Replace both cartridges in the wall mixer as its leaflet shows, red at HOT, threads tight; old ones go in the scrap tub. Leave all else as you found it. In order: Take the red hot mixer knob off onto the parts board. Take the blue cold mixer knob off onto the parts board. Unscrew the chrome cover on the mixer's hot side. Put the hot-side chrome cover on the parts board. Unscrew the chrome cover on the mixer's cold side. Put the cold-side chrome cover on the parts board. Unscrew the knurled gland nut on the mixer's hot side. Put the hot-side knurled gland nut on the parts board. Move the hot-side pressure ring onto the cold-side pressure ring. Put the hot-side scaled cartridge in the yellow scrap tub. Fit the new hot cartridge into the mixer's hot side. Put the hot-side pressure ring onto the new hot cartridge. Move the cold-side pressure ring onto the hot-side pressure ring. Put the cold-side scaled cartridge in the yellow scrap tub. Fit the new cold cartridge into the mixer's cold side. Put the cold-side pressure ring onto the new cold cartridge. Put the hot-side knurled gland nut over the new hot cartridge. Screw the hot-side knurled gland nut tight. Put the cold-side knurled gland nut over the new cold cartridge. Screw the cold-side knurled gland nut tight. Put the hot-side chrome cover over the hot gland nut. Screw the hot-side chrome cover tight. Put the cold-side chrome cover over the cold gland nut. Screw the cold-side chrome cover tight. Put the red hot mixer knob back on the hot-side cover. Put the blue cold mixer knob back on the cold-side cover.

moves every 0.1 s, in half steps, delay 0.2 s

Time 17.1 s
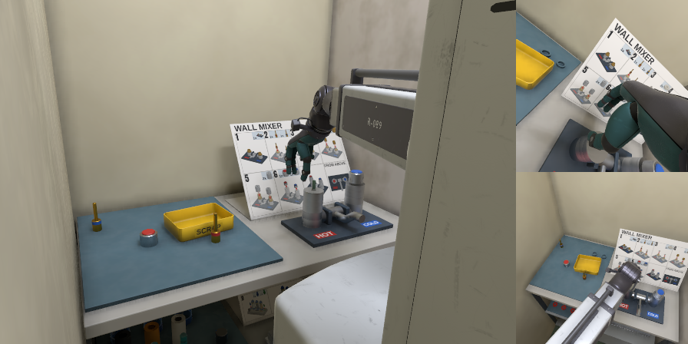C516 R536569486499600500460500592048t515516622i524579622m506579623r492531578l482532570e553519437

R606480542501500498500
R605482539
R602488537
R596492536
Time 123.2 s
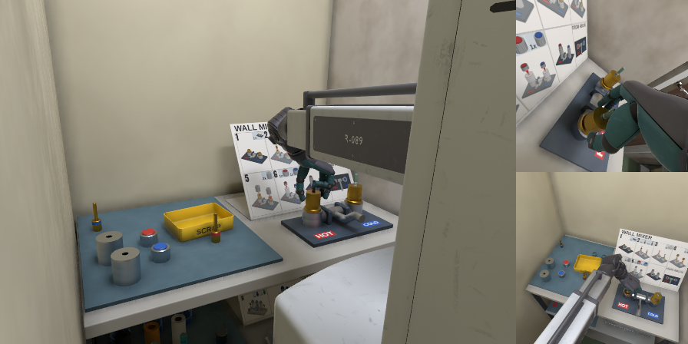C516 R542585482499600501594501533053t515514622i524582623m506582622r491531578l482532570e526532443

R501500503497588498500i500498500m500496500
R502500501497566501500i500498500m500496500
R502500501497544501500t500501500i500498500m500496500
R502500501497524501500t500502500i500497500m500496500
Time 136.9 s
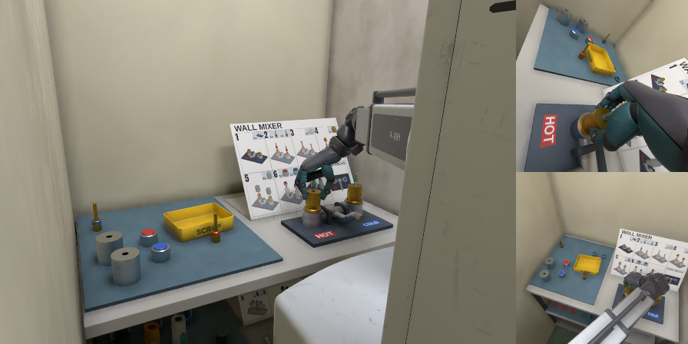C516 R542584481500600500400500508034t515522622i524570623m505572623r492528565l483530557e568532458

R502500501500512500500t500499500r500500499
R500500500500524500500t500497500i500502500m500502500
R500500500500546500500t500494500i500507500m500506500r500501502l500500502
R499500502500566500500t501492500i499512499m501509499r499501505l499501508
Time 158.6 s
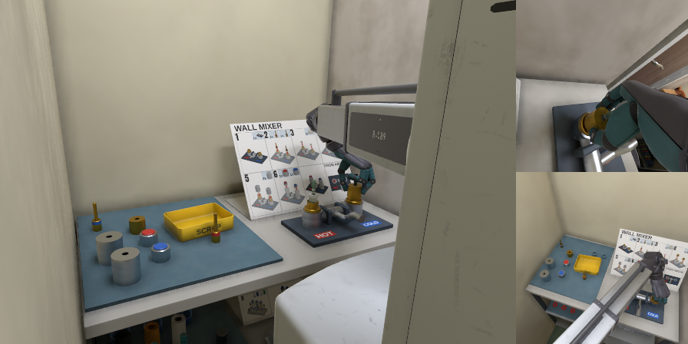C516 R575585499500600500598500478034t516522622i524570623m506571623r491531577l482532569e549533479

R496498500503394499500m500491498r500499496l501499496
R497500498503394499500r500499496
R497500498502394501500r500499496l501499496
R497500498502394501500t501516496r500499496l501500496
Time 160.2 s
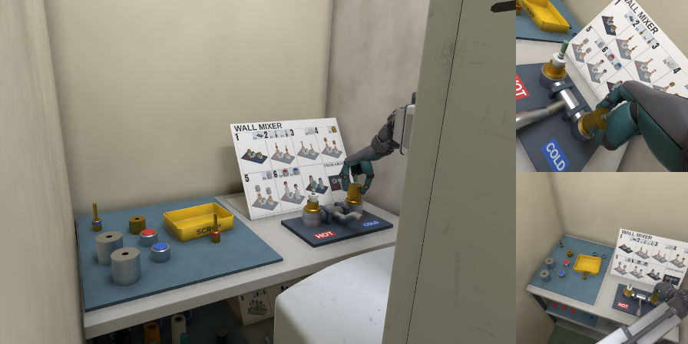C516 R575585499500600501422500563035t515522622i524571624m507573623r492527566l483531557e592532459

R500500500498522499500t500498500i500502500m500502500
R499500502498540499500t500495499i500509499m500506499r500500502l500500502
R499500502500560500500t500492500i500514498m500509499r499502505l500501505
R497500501500582500500i499509499r499501506l500501510
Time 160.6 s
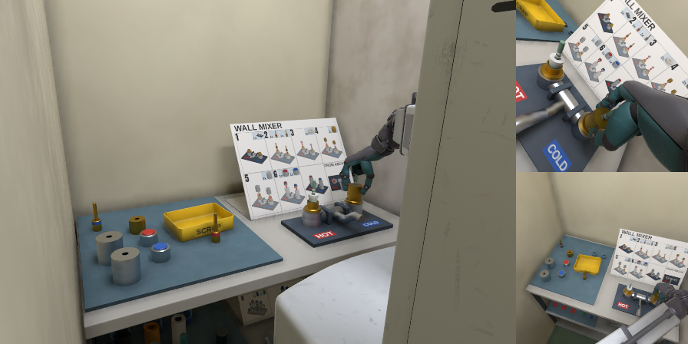C516 R575585499500600500433500574040t515520622i524574624m507576623r492528567l483530557e590532457

R497500501500596500500t500496500i499503499m500503500r500501504
R496500502501604498500t500499500i500498500m500499500r500502505l500501505
R498500503501606498500i500498500r500502505
R497500505501604498500r499501503l500501502
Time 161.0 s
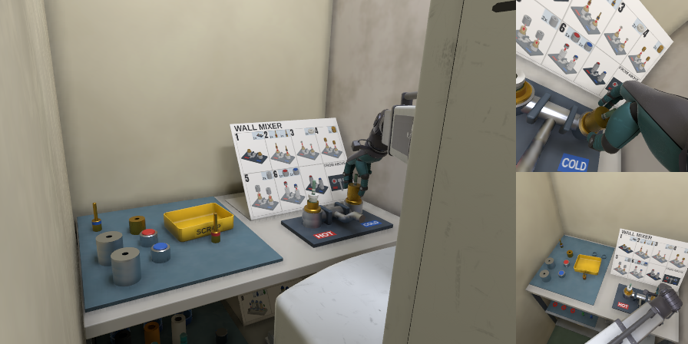C516 R575585499499600499482501598054t515514622i523583623m507583623r492529573l483531565e582532449

R498500503501604498500r499501502l499501504
R500500504499606497500
R500498504499606497500
R500498504499606497500
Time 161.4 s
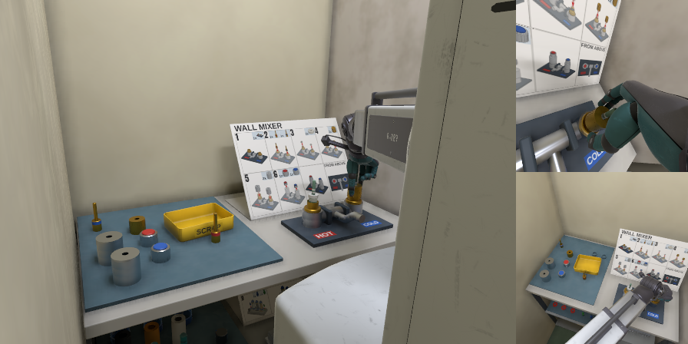C516 R575585499498600500563501578052t515514622i524582623m507581623r491531578l482532569e561532450

R501500503499606497500i500498500
R501502503497606498500t500503500i500494500m500496500
R501500503497606498500t500504500i500494500m500495500
R501500503497598498500t500504500i500494500
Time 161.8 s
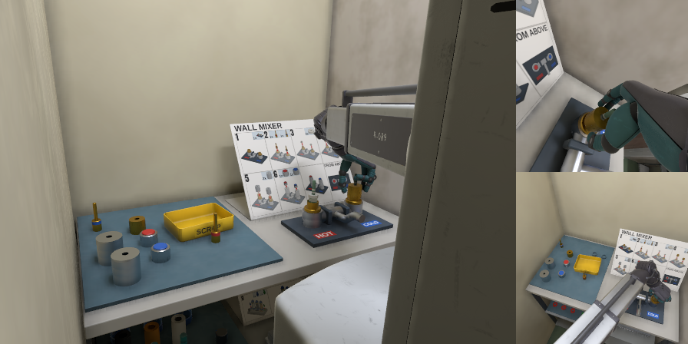C516 R575585499499600501597501522052t515514622i524581623m507581623r491531578l481532570e552532462

R501500503498586499500i500495500m500495500
R501500503497566501500m500495500
R500498500497544501500t500502500i500496500
R500498500497524501500t500502500m500495500
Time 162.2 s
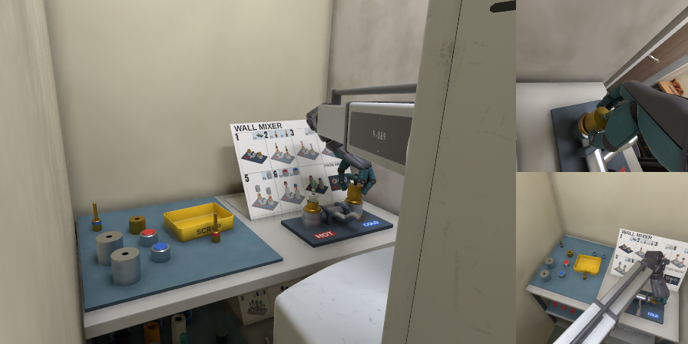C516 R575585499500600501588500453040t515518622i524573623m507574623r491531578l481532570e550533484

Rt500504500i500497500m500495500
Rt500505500i500502500m499500500
Rt500505500i500502500m500501500
Rt500505499i500498500m500496499
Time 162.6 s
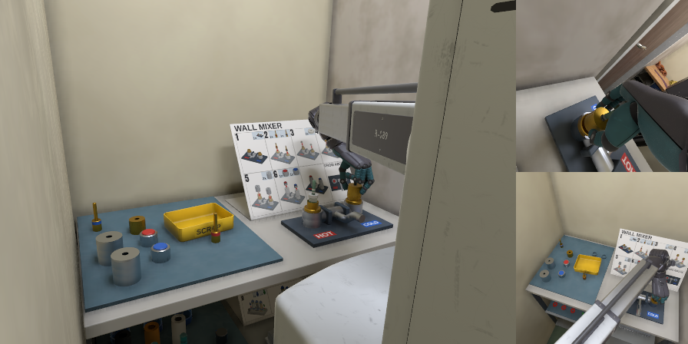C516 R576585499500600500583500444036t515520622i524571623m507572623r491531578l481532570e551532487

R499502502500498500500t500510498i499494500m500492498r501499496l501500498
R502502501500496500500t501515496i499491499m499488497l502499496
R500502500500488500500t501516496r500499496
R499502502500478500500t501518495i499491498m500488496r500499496l502500496
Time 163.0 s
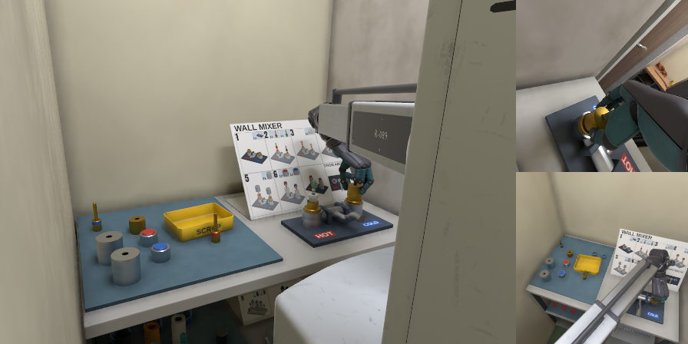C516 R575585499500600500584500445034t516522622i524571623m506571623r492531576l482532568e551533487

R499500502500460500500t500516496i499493499m500490497r500499496l501500496
R499500502500438500500t500517496i499491499m500489497r500499496
R497500501500418500500t500518495r500499496l501499496
R497502501500404500500r500499496l501500496
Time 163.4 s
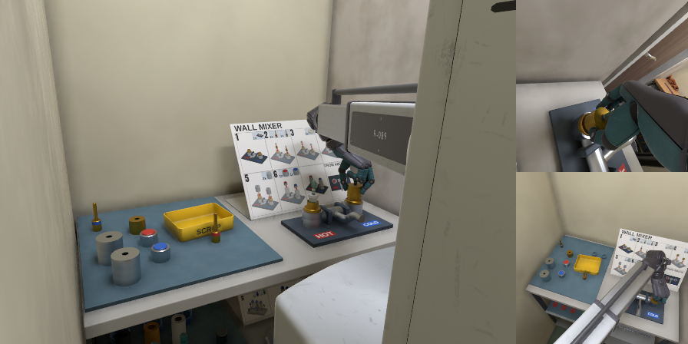C516 R576585499500600500596500471033t516522622i523570623m506570623r492530572l483531563e549532479

R497502501501396498500r500499496
R497500501503394499500t499517495r500499496l500500497
R496500500502394501500r500500496
R497502498502394501500
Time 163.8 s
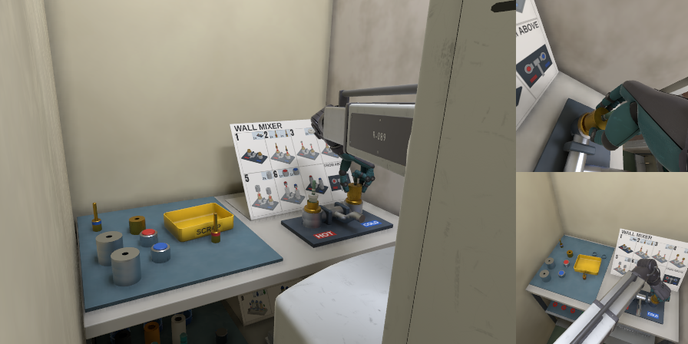C516 R575585500500600499594500533033t516523622i523570623m506571623r492529568l484531559e550532465

R497502498502396501500i499491498m500488496r500500497
R499500497502396501500
R499500497502394501500
R499500497501394503500
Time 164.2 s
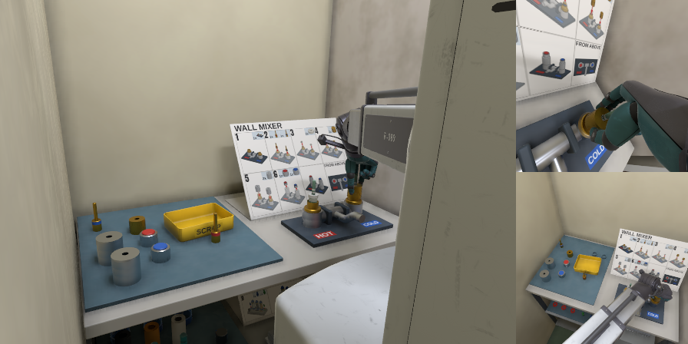C516 R575585499501600499546501589033t515523622i524570623m506571624r492528566l483531557e562532450

R501500498501396503500
R501500498501396503500
R501500498501402503500
R500500500501412503500t501515496i499492498m500489496r500500498
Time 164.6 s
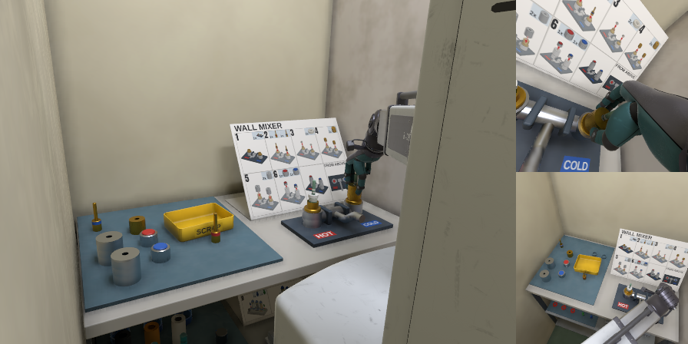C516 R575585499501600500463501593033t514523622i524570623m506571623r492528565l483531557e583532450

R500500500499434502500t500507499i500496500m500495499r500500499
R502500501499456502500t500501500i500501500m500501500r500500501
R500500500499478502500t499500500r500500501
R500500500499496502500t499500500i500501500m500501500r499500500
